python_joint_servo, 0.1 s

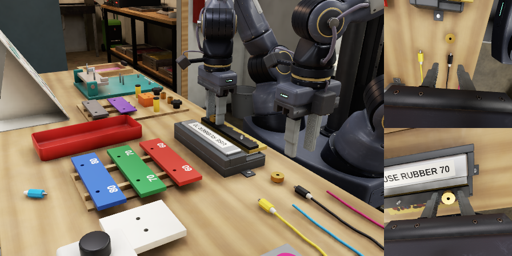R joints -1 23 37 117 -34 63 -120, 341 -73 924, 0 0 -100, -4 -100 0, 38. L joints -40 2 -29 119 -21 65 -67, 334 207 961, 0 0 -100, -100 -3 0, 38. Torso joints 446. Base. Camera 786 613 1243, -44 -80 -40, -88 48 1
right.servo_j([-0.020, 0.396, 0.643, 2.034, -0.585, 1.097, -2.095])
right.gripper.move(0.038)
left.servo_j([-0.705, 0.038, -0.503, 2.075, -0.358, 1.134, -1.170])
left.gripper.move(0.038)
torso.move(0.446)
base.move(0.000, 0.000, 0.000)

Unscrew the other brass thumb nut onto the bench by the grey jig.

right.servo_j([-0.101, 0.374, 0.538, 2.033, -0.540, 1.076, -1.603])
